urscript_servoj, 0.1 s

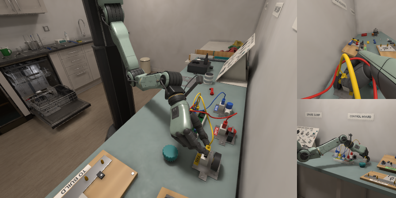R joints 2 31 83 -19 -60 79, 865 -54 82, 65 30 -69, 43 -90 2, 5, tips 19 39 148, 22 72 150, 8 54 75, -13 52 67. Torso joints 611. Base. Camera 1008 -336 459, -72 42 -56, 54 84 -6
servoj([0.0304, 0.5467, 1.4489, -0.3292, -1.0498, 1.3850])
rq_move(244)
set_thumb([0.019, 0.039, 0.148])
set_index([0.022, 0.072, 0.150])
set_middle([0.008, 0.054, 0.075])
set_ring([-0.013, 0.052, 0.067])
set_torso([0.611])
set_base([0.000, 0.000, 0.0000])

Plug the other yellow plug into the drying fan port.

servoj([0.0304, 0.5463, 1.4498, -0.3293, -1.0498, 1.3849])
rq_move(255)
set_thumb([0.021, 0.051, 0.145])
set_index([0.023, 0.061, 0.146])
set_middle([0.008, 0.055, 0.075])
set_base([0.000, 0.000, -0.0003])
